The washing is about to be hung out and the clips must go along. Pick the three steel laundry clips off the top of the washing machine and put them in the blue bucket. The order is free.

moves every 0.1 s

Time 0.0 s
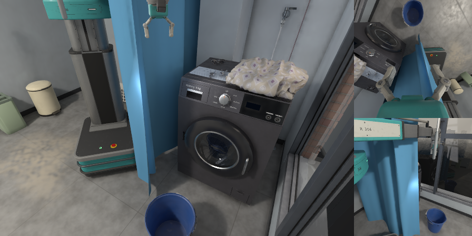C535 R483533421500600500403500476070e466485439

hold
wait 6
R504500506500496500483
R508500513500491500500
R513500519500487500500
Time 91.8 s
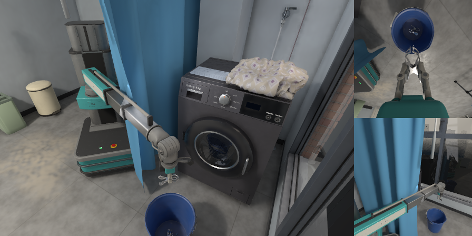C535 R490675383500600500517500402017e476626403

R500528500e500521500
R500528500e500522500
R500526500e500522500
R500523500e500522500
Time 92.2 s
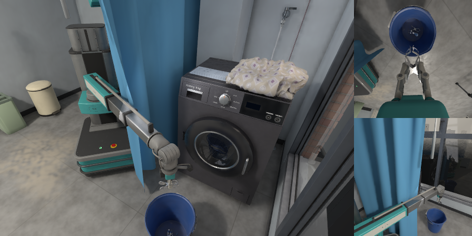C535 R490686383500600500517500402017e476636403

R500518500e500519500
R500512500e500512500
R500507500e500507500
R500504500e500504500
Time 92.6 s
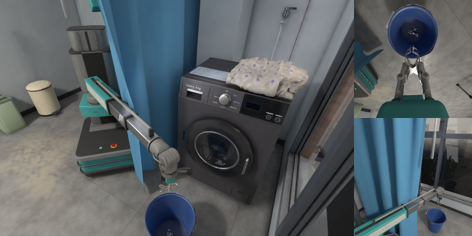C535 R490691383500600500517500402017e476642403

hold
hold
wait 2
R500501501
R500505501e500505500
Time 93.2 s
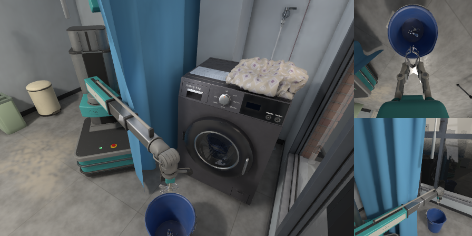C535 R490692383500600500517500402017e476643403

R500510500e500510499
R500515500e500516499
R500520500e500519499
R500525500e500521499
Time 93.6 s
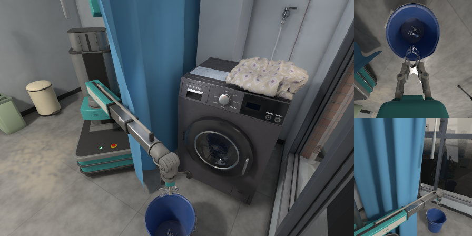C535 R490698383500600500517500402017e476649403

R500528500e500522499
R500528500e500522499
R500528500e500522499
R500527500e500521499
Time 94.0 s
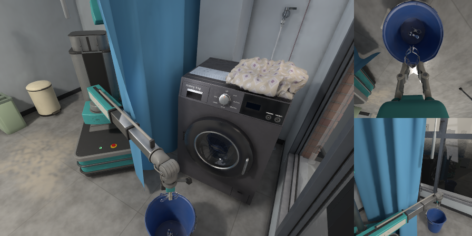C535 R490709383500600500517500402017e476659403

R500529500e500522499
R500528500e500521499
R500528500e500522499
R500527500e500521499
